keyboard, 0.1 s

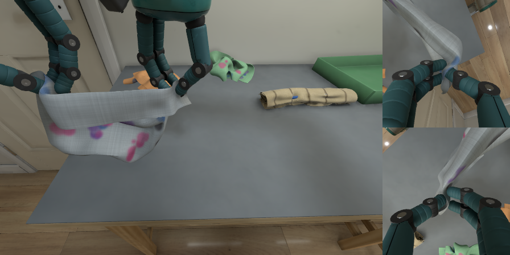R -22 124 214, 0 100 1, -86 -1 51, 0, tips 0 -8 144, 12 9 146, -12 9 145. L -171 96 169, 1 100 1, -52 1 -86, 0, tips 0 5 143, 12 -8 145, -12 -7 145. Base. Head 0 45. Camera 266, 0 71 71, 100 0 0

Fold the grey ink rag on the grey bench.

R> d5 r8 w1 e1 x1 L> d2 r4 w3 e1
